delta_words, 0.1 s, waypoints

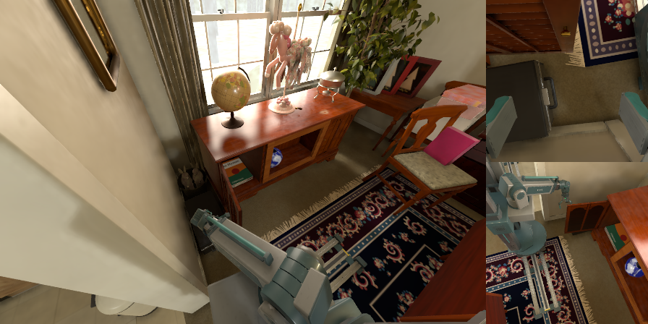R -116 941 389, 38 91 15, 37 0 -93, 96. Base. Head -20 45. Camera 1466, 0 71 71, 100 0 0

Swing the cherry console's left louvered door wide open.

R left 6 up 13 near 3 tipnear 1 tipleft 2 B500500500 E502499
